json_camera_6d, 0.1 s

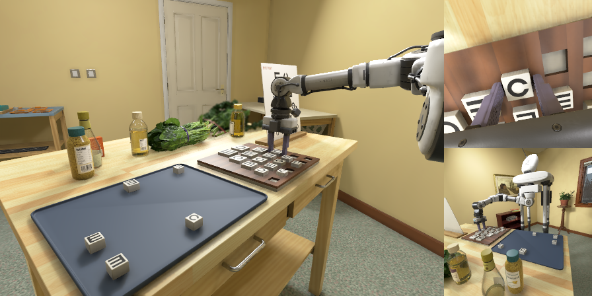R 200 10 868, -1 96 29, 75 20 -63, 44. Base. Camera 288, 1 -96 -29
{"arm": {"position": [0.200, 0.010, 0.868], "rotation": [0.659, -0.207, 0.723, 0.752, 0.198, -0.629], "gripper": 0.044}, "base": [0.000, 0.000, 0.000]}

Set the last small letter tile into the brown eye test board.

{"arm": {"position": [0.200, 0.002, 0.866], "rotation": [0.659, -0.207, 0.723, 0.752, 0.198, -0.629], "gripper": 0.044}, "base": [0.000, 0.000, 0.000]}
